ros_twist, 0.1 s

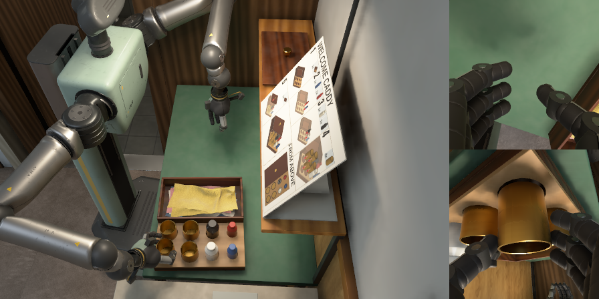R 334 -431 900, 24 61 -76, -93 37 0, 51, tips 0 -35 145, 23 35 147, 0 34 148, -23 35 147. L 414 65 972, 0 0 -100, 50 -87 0, 26, tips 0 22 145, 23 -21 147, 0 -21 147, -23 -21 146. Base. Camera 632 -901 2065, -13 61 -78, 98 20 0

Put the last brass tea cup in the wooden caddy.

right_twist: {linear: {x: 0.001, y: 0.002, z: -0.024}, angular: {x: 0.00, y: 0.00, z: 0.00}}
right_gripper: {position: 0.036}
right_thumb: {thumb_x: 0.000, thumb_y: 0.000, thumb_z: 0.000}
right_index: {index_x: 0.000, index_y: 0.000, index_z: 0.000}
right_middle: {middle_x: 0.000, middle_y: 0.000, middle_z: 0.000}
right_ring: {ring_x: 0.000, ring_y: 0.000, ring_z: 0.000}
left_twist: {linear: {x: 0.000, y: 0.000, z: 0.000}, angular: {x: 0.00, y: 0.00, z: 0.00}}
left_gripper: {position: 0.026}
left_thumb: {thumb_x: 0.000, thumb_y: 0.000, thumb_z: 0.000}
left_index: {index_x: 0.000, index_y: 0.000, index_z: 0.000}
left_middle: {middle_x: 0.000, middle_y: 0.000, middle_z: 0.000}
left_ring: {ring_x: 0.000, ring_y: 0.000, ring_z: 0.000}
cmd_vel: {linear: {x: 0.000, y: 0.000}, angular: {z: 0.00}}
